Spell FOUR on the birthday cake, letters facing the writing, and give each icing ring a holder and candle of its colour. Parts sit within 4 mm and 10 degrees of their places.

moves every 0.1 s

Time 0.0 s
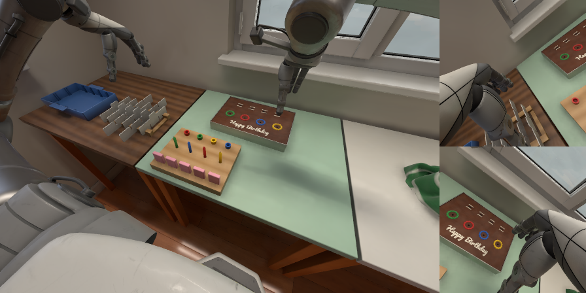C548 R542558350500600500543500590104t509490633i525612635m507613635r489613631e608509286 L431549375500600500457500410104t509510633i525388635m507387635r489387631e366555311

R500499498 L500499498
B496499495
R501499499 B487498483
B474496467
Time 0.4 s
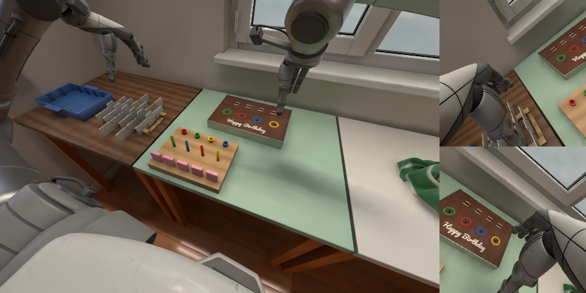C548 R542558349500600499543501590104t509490633i525612635m507613635r489613631e608509287 L431549374500600499457499410104t509510633i525388635m507387635r489387631e366555309

L501496495 B463494453
B454493442
B448493435
B447492433
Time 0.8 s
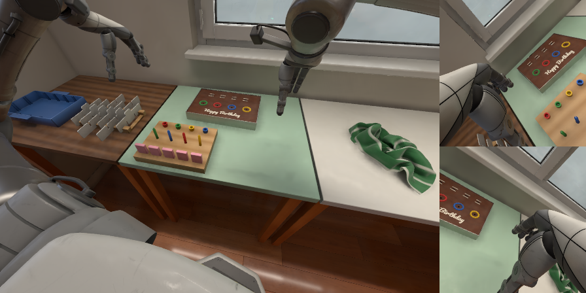C548 R542557350500600500543500590104t509490633i525612635m507613635r489613631e607509292 L431548374500600500457500410104t509510633i525388635m507387635r489387631e364555311

B449493434
R500500500 B454494440
B462494451
B472495465
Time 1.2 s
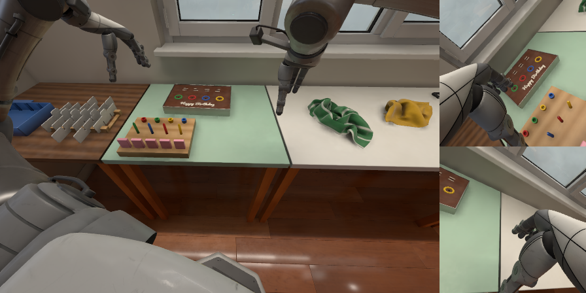C547 R542557350500600500543500590104t509490633i525612635m507613635r489613631e608509290 L431549375500600500457500410104t509510633i525388635m507387635r489387631e366555312

B485497481
hold
hold
hold
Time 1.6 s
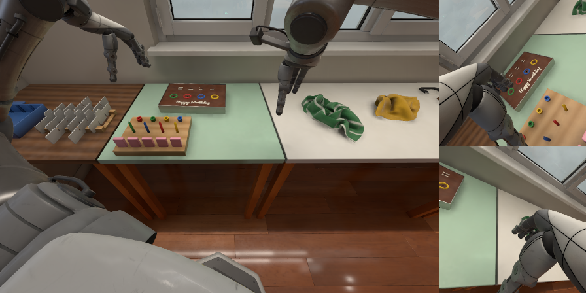C548 R542558350500600500543500590104t509490633i525612635m507613635r489613631e608509286 L431549375500600499457499410104t509510633i525388635m507387635r489387631e367555311

hold
hold
hold
hold
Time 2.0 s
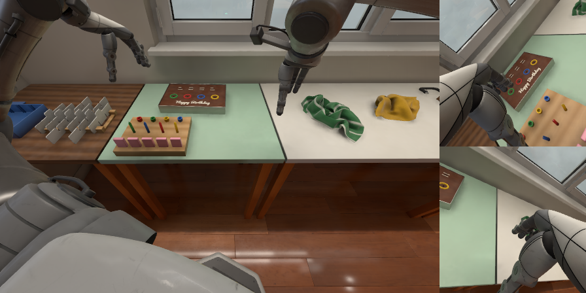C548 R542557350500600500543500590104t509490633i525612635m507613635r489613631e608509286 L431549375500600500457500410104t509510633i525388635m507387635r489387631e366555311

hold
hold
hold
hold
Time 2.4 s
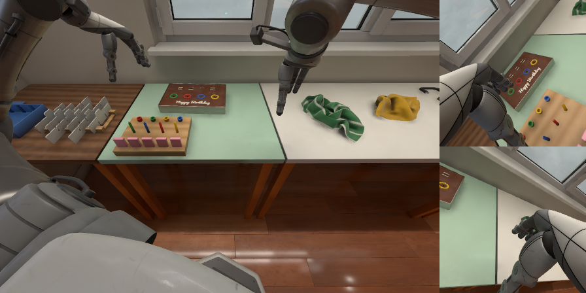C548 R542558350500600500543500590104t509490633i525612635m507613635r489613631e608509286 L431549375500600500457500410104t509510633i525388635m507387635r489387631e367555311

Lr500509501
Lr499540495
Li501500500r500565467
Lr500554446
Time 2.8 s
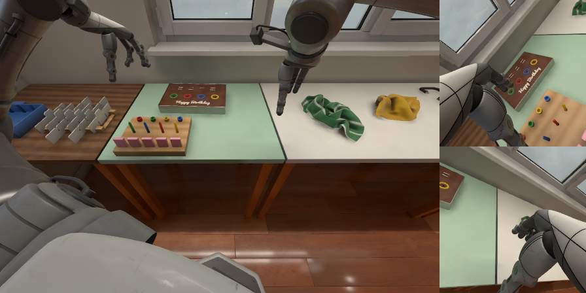C548 R542558350500600500543500590104t509490633i525612635m507613635r489613631e608509286 L431549375500600500457500410104t509510633i525388635m507387635r487446611e367555311

Lr502524453
Lr501504477
Lr501501493
Lr500500495
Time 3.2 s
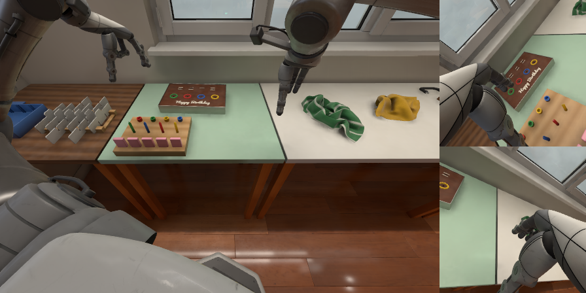C548 R542558350500600500543500590104t509490633i525612635m507613635r489613631e608509286 L431549375500600500457500410104t509510633i526388635m507387635r489457575e366555311

L500500497500503500500t501495501i500504501m500503500
L500503494500507500500t501491501i500508501m500507500
L501505492500511500500t502489500i500510500m500510500
L501505492500515500500t502490500i500510500m500511500
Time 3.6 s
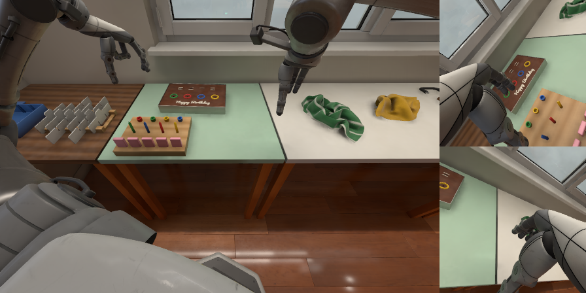C548 R542558350500600500543500590104t509490633i525612635m507613635r489613631e608509286 L431551373500600500446500416086t510499634i526398636m506396635r489457572e367559311

L501504492500518500500t502491500i500509500m500510500
L501504492500519500500t502491500i500510500m500510500
L500504492500518500500t502490500i500510500m500510500e499506497
L500505492500518500500t502489500i500510500m500511500e496498494
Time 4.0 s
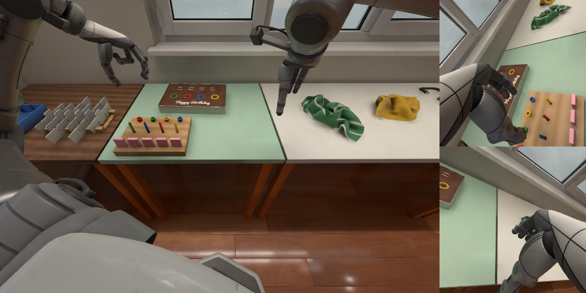C548 R542558350500600500543500590104t509490633i525612635m507613635r489613631e608509286 L431553370500600500424500435061t512487634i526411636m506410635r489457572e367563311

L501505491500518500500t502490500i500510500m500511500e498499497
L501504492500518500500t502491500i500510499m500511500e501504501
L501505493500518500500t501491500i500510499m500511500
L500506492500518500500t501491500i500506500m500510500e502502502
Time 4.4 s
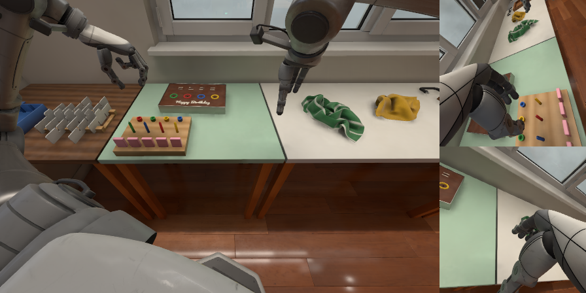C548 R542557350500600500543500590104t509490633i525612635m507613635r489613631e608509286 L432556367500600500409500458035t514475634i526424635m506424635r489457572e367564310

L500505492500518500500t501493500i500504500m500505500e496494495
L501505492500518500500t500497500i500504500m500504500e497492497
L501505492499518500500t500501500i500501500m500501500e500497501
L500505493499518500500t500496499i500503500m500504499r500500499e498493499
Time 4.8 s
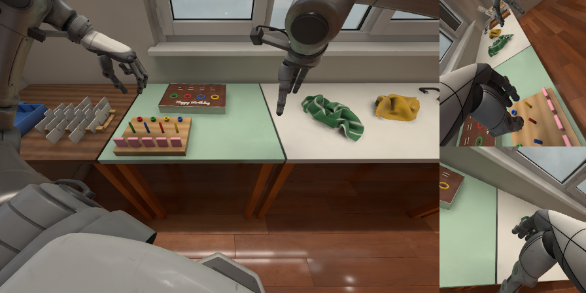C548 R542558350500600500543500590104t509490633i525612635m507613635r489613631e609509286 L432559364500600500401500485027t515471634i526427635m506429635r489457572e366563309

L500505494500518500500t500499500i500501500m501500500r501500500e497489498
L501506493500518500500t500498500m500501500e498490499
L501505492500518500500t500493499i499503499m500503499r500500498e498486499
L501506492500518500500t500501500i499500500m500499500r499500500e500489502
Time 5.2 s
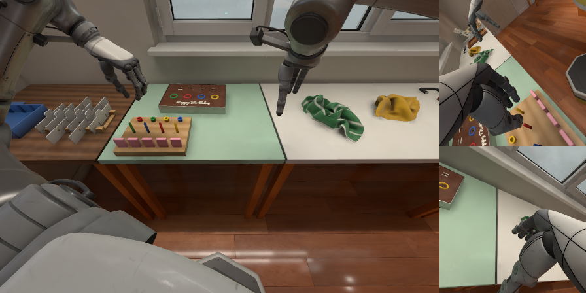C548 R542558350500600500543500590104t509490633i525612635m507613635r489613631e609509286 L432562361500600500401500513019t516466633i525430635m507432635r490457570e365558308

L500506493500518500500t500502500i500500501e503494506
L500506494500518500500t499503501r500500501e501488503
L501505494500518500500e499483501
L501506493500518500500e502487504
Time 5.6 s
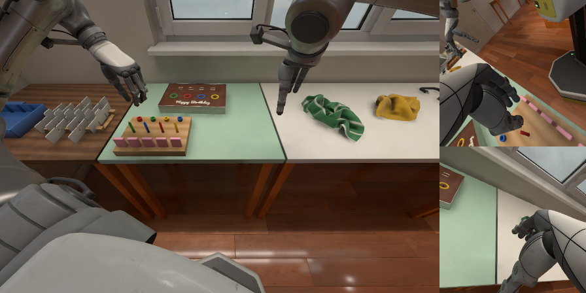C548 R542557350500600500543500590104t509490633i525612635m507613635r489613631e609509286 L432564359500600500407500537024t515469634i525429636m507429635r489457571e365552309

Re499500501 L500506494500518500500e502485504
L500506494500518500500e503485505
L501507494500517501500e504485506
L501506494500518501500e504482505
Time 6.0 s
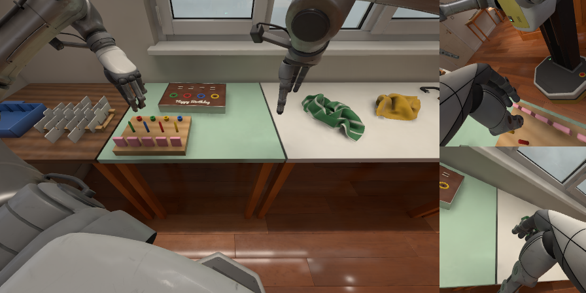C548 R542557350500600500543500590104t509490633i525612635m507613635r489613631e608508286 L432567357500600500421500561024t515469634i525429636m507429635r489457571e366546311

L500506494500518500500e504483505
L500507494500518500500e504483504
L500507495500518500500e505484505
L500507495500518500500e506494508
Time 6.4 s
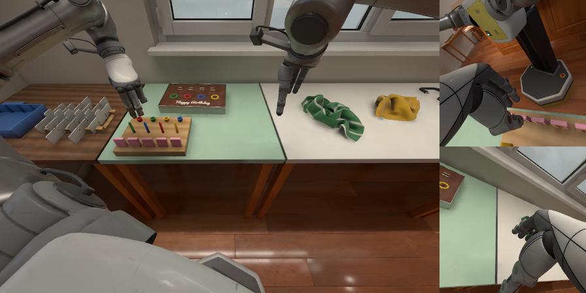C548 R542558350500600500543500590104t509490633i525612635m507613635r489613631e608509286 L432572355500600500444500583024t515469634i525429636m507429635r489457571e368538313

L501507496500518500500e507502511
L501507496500518500500e507503511
L500507496500518500500e508502512
L500507496500518500500e507500510
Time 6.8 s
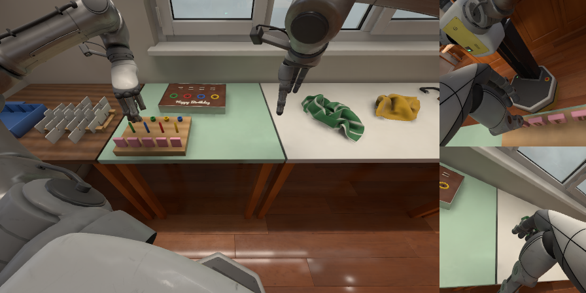C548 R542557350500600500543500590104t509490633i525612635m507613635r489613631e608509286 L432575354500600499469501595024t515469634i525429636m507429635r489457571e371538317

L500507497501518500500e506498508
L501508497501518500500e507498509
L501508497500516500500e507498509
L500507498500513500500e505499507
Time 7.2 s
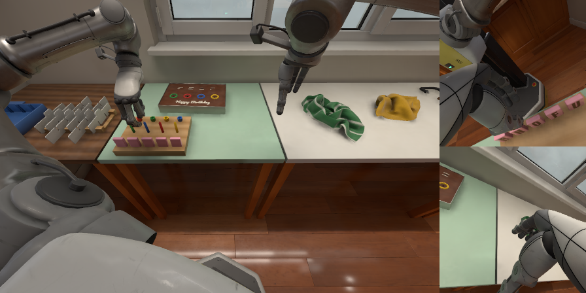C548 R542557350500600500543500590104t509490633i525612635m507613635r489613631e608509286 L432579354500600500494500600024t515469634i525429636m507429635r489457571e373536320

L500505498500509500500e504498505
Le502501503
hold
hold
hold
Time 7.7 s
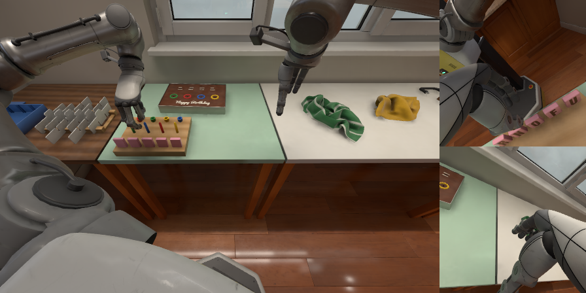C548 R542558350500600500543500590104t509490633i525612635m507613635r489613631e608509286 L432581354501600500499500600024t515469634i525429636m507429635r489457571e374535320

hold
hold
L501498497
hold
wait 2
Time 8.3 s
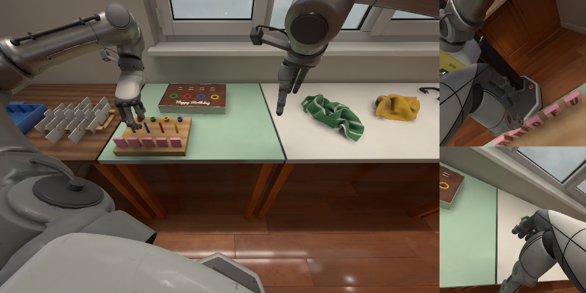C548 R542558350500600500543500590104t509490633i525612635m507613635r489613631e608509286 L432581353501600500499500600024t515469634i525429636m507429635r489457571e374535320

L494503499e499494497
L486508499e496487491
L479511498501500501500
L475515497
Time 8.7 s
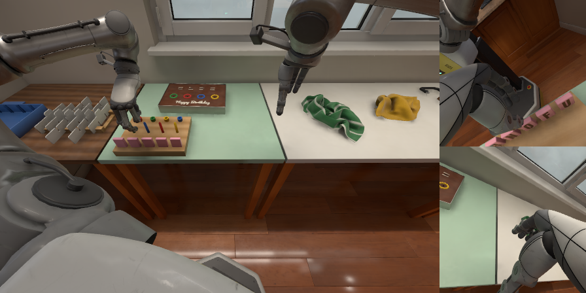C548 R542557350500600500543500590104t509490633i525612635m507613635r489613631e608509286 L426584353500600500499500600024t515469634i525429636m507429635r489457571e372530316

L478518498
L484519499
L492517499501501500500
L498513498
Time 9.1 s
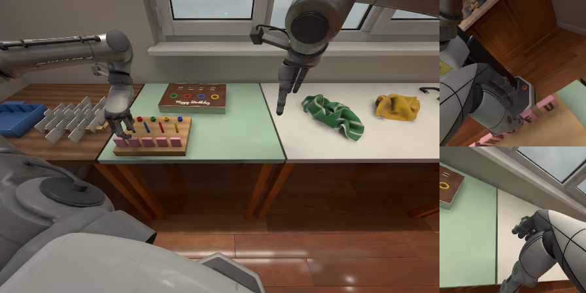C548 R542557350500600500543500590104t509490633i525612635m507613635r489613631e608509286 L419591353500600500499500600024t515469634i525429636m507429635r489457571e370528313

L500507498
hold
hold
hold
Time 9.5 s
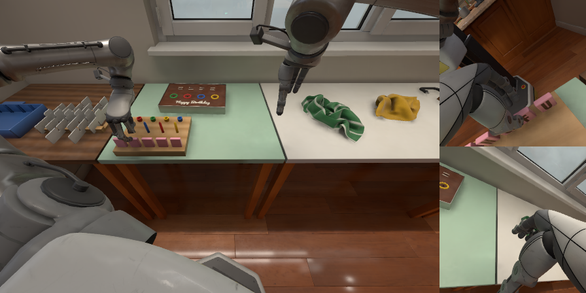C548 R542557350500600500543500590104t509490633i525612635m507613635r489613631e608509286 L419594353500600501500499600024t515469634i525429636m507429635r489457571e370528313

L501505499
L501512499t500497500i500504499m500501500
L500516499499500501500t501494500i500507499m500505500
L500516499
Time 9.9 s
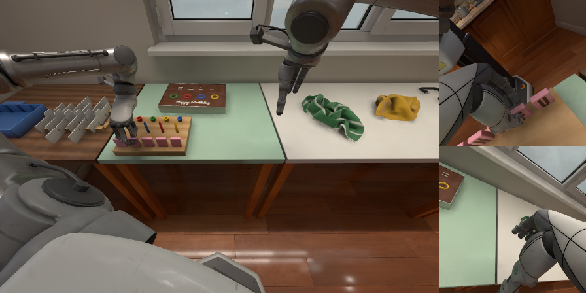C548 R542557350500600500543500590104t509490633i525612635m507613635r489613631e608509286 L419600353499600499500501600016t516465634i525434635m507432635r489457571e370531314

L501512499t501495500i500504500m500505500
L501508498t501496500i500504500m500505500
L501504498t501496500i500504500m500505500
Lt500499500i500499500m500501500
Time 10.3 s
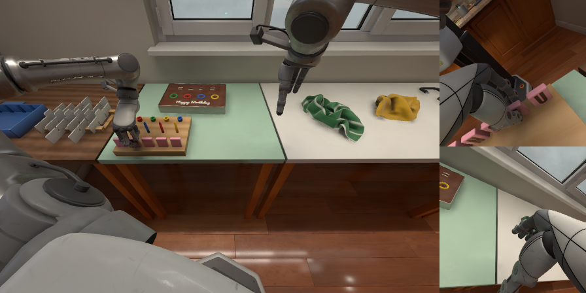C548 R542557350500600500543500590104t509490633i525612635m507613635r489613631e608509286 L419603353499600500500500600009t516463635i526438635m507437636r489457571e370533315

Lt501492498i499502499m500502499r500500499
Lt501486495i499505498m500505497r500500497
L500498499t502482493i499508497m499507496
L500490499t501484494r500500497
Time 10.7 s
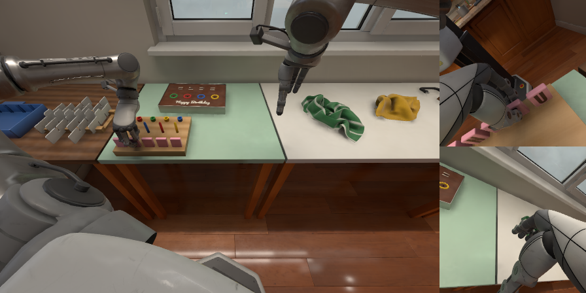C548 R542557350500600500543500590104t509490633i525612635m507613635r489613631e608509286 L419603353499600500500500600007t517460634i526437635m507436635r489457569e370533315

L500480499t501484494i498509497m499508496r500500497
L501468501t501484494m500508497r500500497
L501461505500499500500t501484494r500500497
L502468508500495500500t501484494r500499497
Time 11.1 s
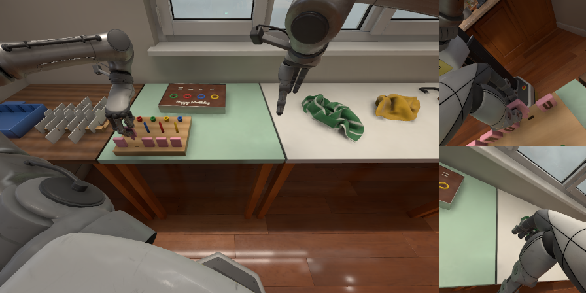C548 R542557350500600500543500590104t509490633i525612635m507613635r489613631e608509286 L419589355499600500498500600007t517460634i525437635m507437635r489457564e370529314

L504478512500491500500t501484495r500499497
L504485515500486500500t501484495
L504488517500483500500t501484495r500499498
L505490518500482500500t501484494
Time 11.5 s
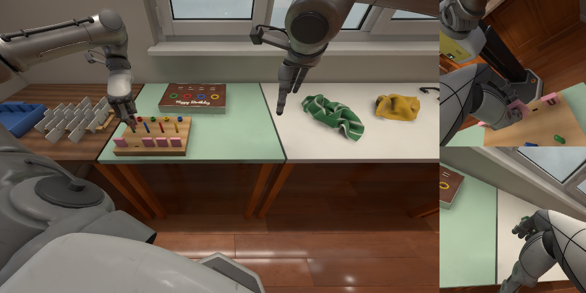C548 R542557350500600500543500590104t509490633i525612635m507613635r489613631e608509286 L421583362499600499476500597007t517460634i525437635m507437635r489455561e372531316

L505492519501482500500t501484494r500499499
L505494519501482500500t501484494r500498499
L505495520500482500500t501484494
L505496520500482500500t501484494
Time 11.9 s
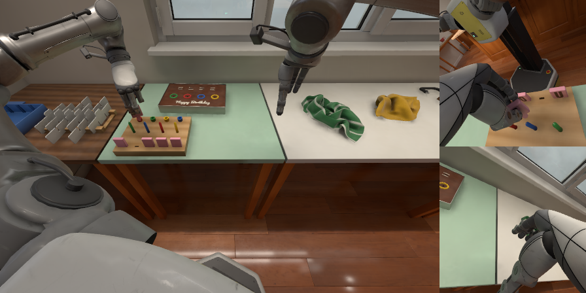C548 R542557350500600500543500590104t509490633i525612635m507613635r489613631e608509286 L423581372499600499450501587007t517460634i525437635m507437635r489453560e374534320

L505497520501482500500t501484494
L505498520501482500500t501484494
L506498520501481500500t501484495
L506499520501482500500t501484495
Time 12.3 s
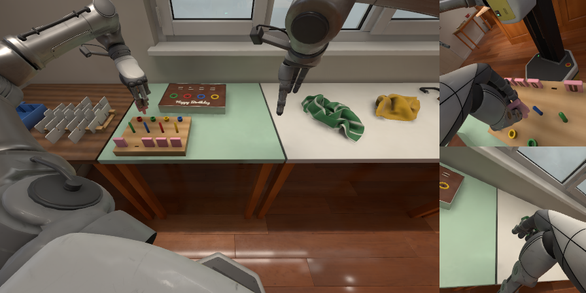C548 R542557350500600500543500590104t509490633i525612635m507613635r489613631e608509286 L425581381499600499428500569007t517460634i525437635m507437635r489453560e376537323

L505499520501482500500t500484494
L505500520501482500500t500484494e505502506
L505500520501482500500t500484494
L505500520501482500500t500484494
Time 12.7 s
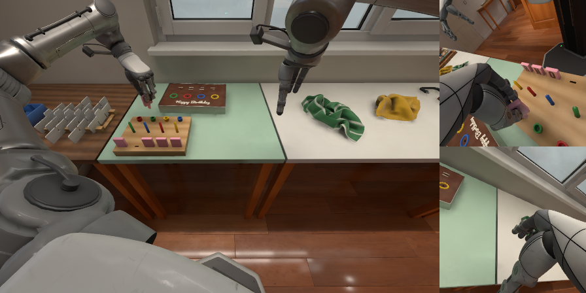C548 R542557350500600500543500590104t509490633i525612635m507613635r489613631e608509286 L427581391499600499412500547007t517460634i525437635m507437635r489453560e378538326

L505500520501482500500t500484494
L506501520502482500500t500484494
L506502520502482500500t500484494
L505502519501482500500t500484495
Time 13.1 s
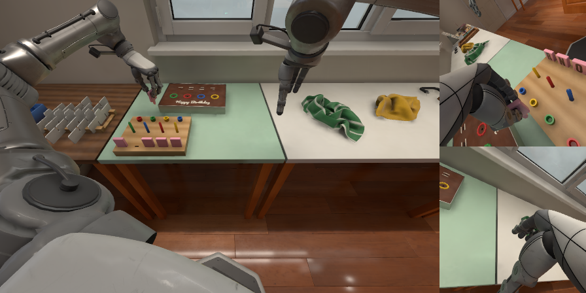C548 R542557350500600500543500590104t509490633i525612635m507613635r489613631e608509286 L429582399500600499403500524007t517460634i525437635m507437635r489453560e379539327

L505501519501482500500t500484495
L505501520501482500500t500484494
L505501520501482500500t500484494
L506502520501482500500t500484494
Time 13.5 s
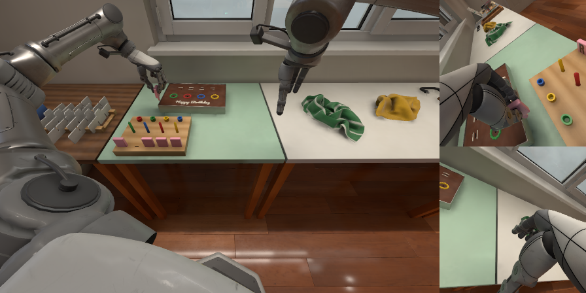C548 R542557350500600500543500590104t509490633i525612635m507613635r489613631e608509286 L431583409500600499400500496007t517460634i525437635m507437635r489453560e381541329

L506502519501482500500t500484494
L505501519502481500500t500484494
L505501520502481500500t500484494
L505501520501482500500t500484495e507501508
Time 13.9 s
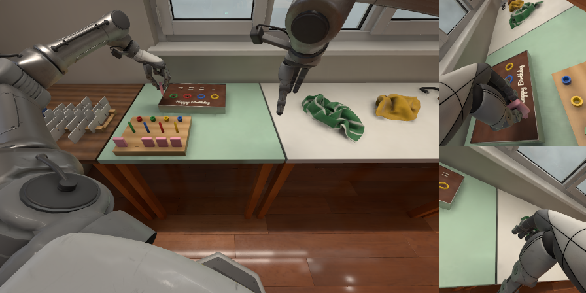C548 R542557350500600500543500590104t509490633i525612635m507613635r489613631e608509286 L434585419500600499406500465007t517460634i525437635m507437635r489453560e382542331

L506502520501482500500t500484495
L506502520501482501500t500484494
L506502520501482501500t500484494
L505501520502482500500t500484494
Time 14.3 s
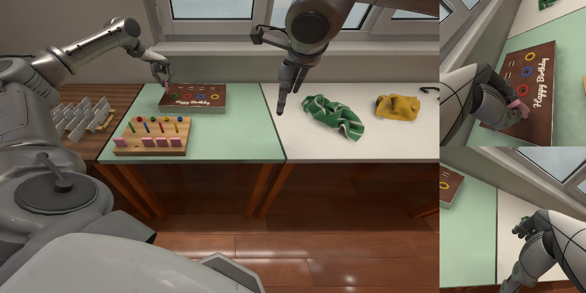C548 R542557350500600500543500590104t509490633i525612635m507613635r489613631e608509286 L436586429500600499419499441007t517461634i525437635m507437635r489453560e385543334

L505502519501482500500t499484494
L506501519501482501500t499484494
L506502520501482501500t499484494
L506502520501482500500t499484495
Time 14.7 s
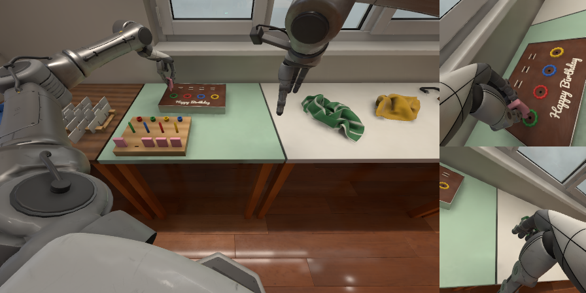C548 R542557350500600500543500590104t509490633i525612635m507613635r489613631e608509286 L438588439500600499439499421007t517461634i525438635m507437635r489453560e389545338

L506502519501481501500t499484495
L506502519501482501500t499484494
L506502520501482501500t499484494i499508497
L505503520501482501500t499484494
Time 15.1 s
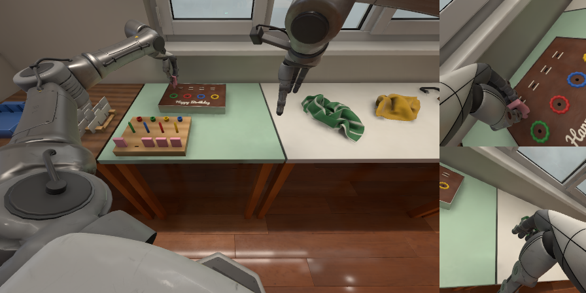C548 R542557350500600500543500590104t509490633i525612635m507613635r489613631e608509286 L440589447500600499460499408007t517461634i525438635m507437635r489453560e396547343

L505504519501482501500t499484494
L506504519501482501500t499484494
L506504519501482501500t499484494
L505506516501485501500t499484494
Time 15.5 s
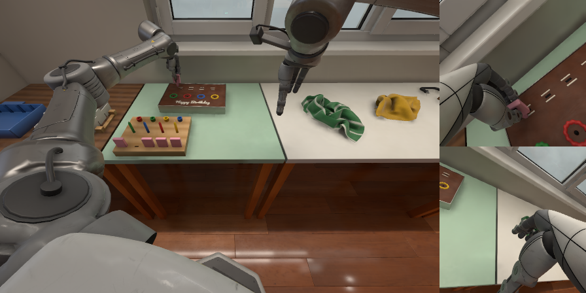C548 R542557350500600500543500590104t509490633i525612635m507613635r489613631e608509286 L442591456500600499487499401007t517461634i525438635m507437635r489453560e406550349

L504507512501488501500t499484495
L502503506501493501500t499484495
L501500501t499484495
Lt499484494
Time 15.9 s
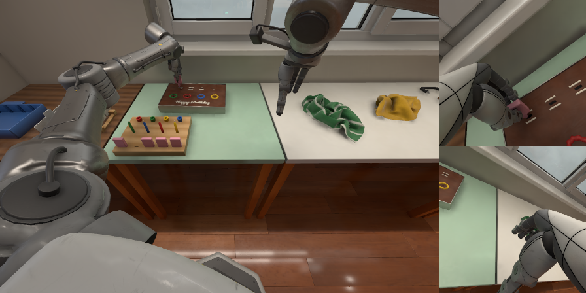C548 R542557349500600500543500590104t509490633i525612635m507613635r489613631e608509285 L443593460500600499498499400007t517461634i525438635m507437635r489453560e411552351

Lt499484494
Lt499484494
L501500498501500500500t499484494
L502502499t499484494
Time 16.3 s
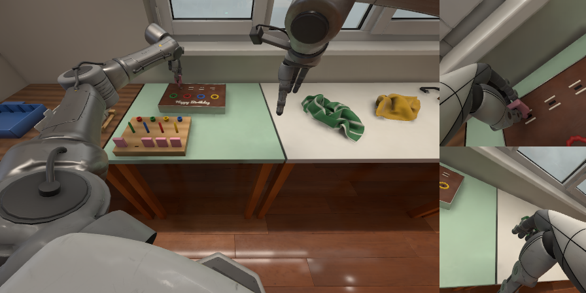C548 R542557350500600500543500590104t509490633i525612635m507613635r489613631e608509286 L443594460500600500498500400007t517461634i525438635m507437635r489453560e411552351

L502504499t499484494
L502504499t499484495e505502501
L501504499t499484495e505501502
L500503498t499484495e503502500
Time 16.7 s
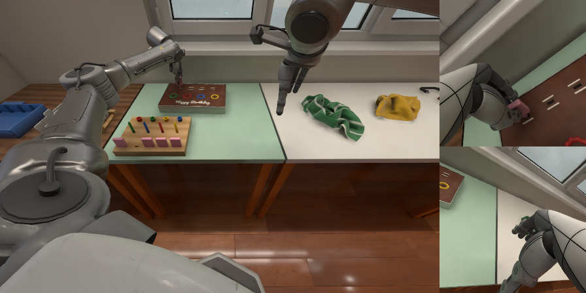C548 R542557350500600500543500590104t509490633i525612635m507613635r489613631e608509286 L443597460500600500498500400007t517461634i525438635m507437635r489453560e412552351

L500504498t499484494
L500504498t499484494
L501504498t499484494
L501504498t499484495
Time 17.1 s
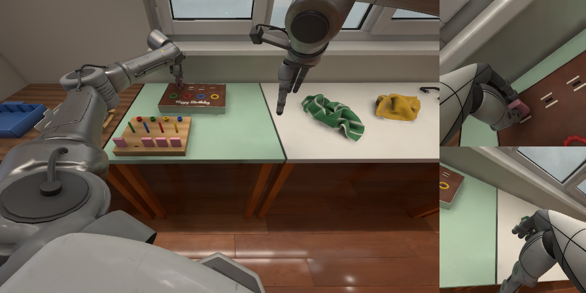C548 R542557350500600500543500590104t509490633i525612635m507613635r489613631e608509286 L443599460500600500498500400007t517461634i525438635m507437635r489453560e411553351

L501504498t499484495
L500504498t498484495
Lt498484494
Lt498484494
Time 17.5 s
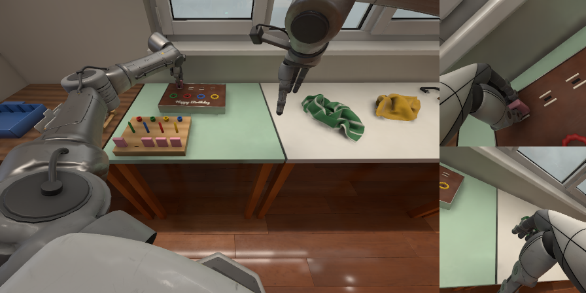C548 R542557350500600500543500590104t509490633i525612635m507613635r489613631e608509286 L443601460500600500498500400007t517461634i525438635m507437635r489453560e411554351

Lt498484494
Lt498484494
Lt498486495i499507498m499507497
L501499499t499493498i500503499m500503499
L501500499t500501500i499500500m501500500
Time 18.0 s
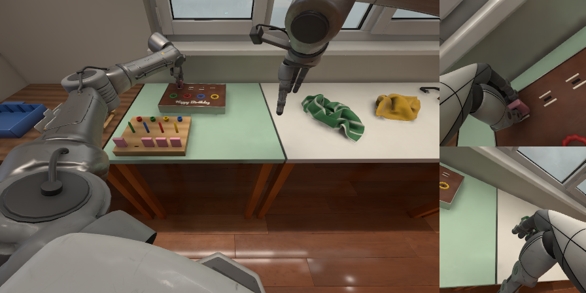C548 R542557350500600500543500590104t509490633i525612635m507613635r489613631e608509286 L444601460500600500498500400008t517461634i526437635m507437635r489453560e411554351

Li500499500m500499500
L500499498i500499500
Lt500500499i500499500m500499500
Lt500501500i500498500m500498500
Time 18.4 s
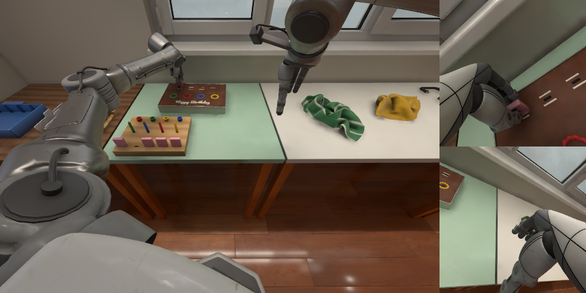C548 R542557350500600500543500590104t509490633i525612635m507613635r489613631e608509286 L443601460500600500498500400011t516463634i526436635m507435635r489453560e411555351

Lt499504500i500496500m500495500
Lt500501500i500499500m500499500
L501490498t499504500i500496500m500497500r500502504
L500480497t499504500i500496500m500497500r500501505
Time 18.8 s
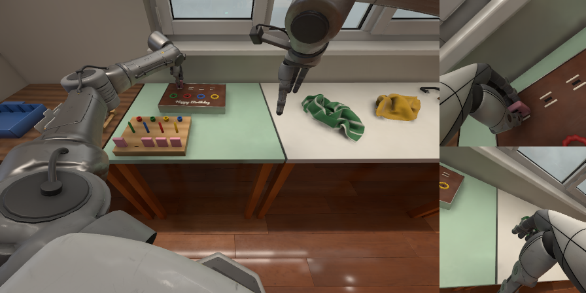C548 R542557349500600500543500590104t509490633i525612635m507613635r489613631e608509285 L444599460500600500498500400019t516466634i526432635m507432635r489454562e411554351

L500476495500503499500r500501506
L500475493500508499500r500501506
L500478490500513500500r500501505
L499480487500517500500r500502504
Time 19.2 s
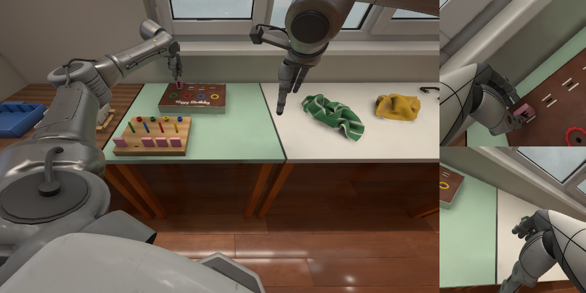C548 R542557350500600500543500590104t509490633i525612635m507613635r489613631e608509286 L443590458500600500487500401024t515469634i526429635m507429635r489456569e408550349

L499483483500518500500r500501502
L498486480500518500500
L498490477500518500500
L498493476500518500500e484494490
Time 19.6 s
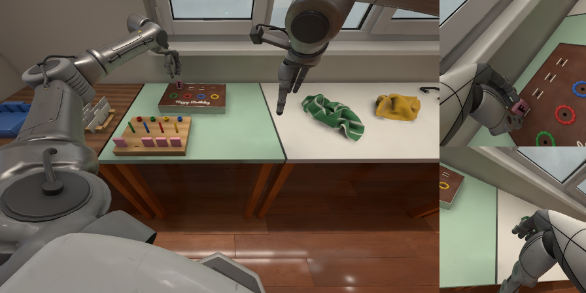C548 R542557350500600500543500590104t509490633i525612635m507613635r489613631e608509286 L442585449499600501457501410024t515469634i526429635m507429635r489457571e400546345

L497497476499519499500e487494492
L497498476499519499500
L498500476499518500500
L498500476499518500500
